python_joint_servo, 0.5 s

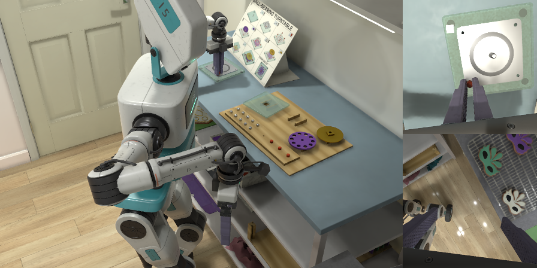R joints 6 110 11 119 116 -94 31, 323 -392 197, 0 0 -100, 0 -100 0, 128. L joints 96 126 -95 94 -93 90 -77, 129 678 37, 0 0 -100, 72 70 0, 11. Torso joints 360. Base. Camera 428 -1289 1194, -15 78 -61, 98 18 -2
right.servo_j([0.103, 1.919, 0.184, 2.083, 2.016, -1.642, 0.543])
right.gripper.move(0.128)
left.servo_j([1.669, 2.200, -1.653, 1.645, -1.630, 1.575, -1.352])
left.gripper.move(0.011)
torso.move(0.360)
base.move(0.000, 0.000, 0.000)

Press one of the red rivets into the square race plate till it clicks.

right.servo_j([0.086, 1.934, 0.198, 2.083, 2.025, -1.633, 0.547])
left.servo_j([1.673, 2.191, -1.722, 1.625, -1.633, 1.510, -1.359])
left.gripper.move(0.000)
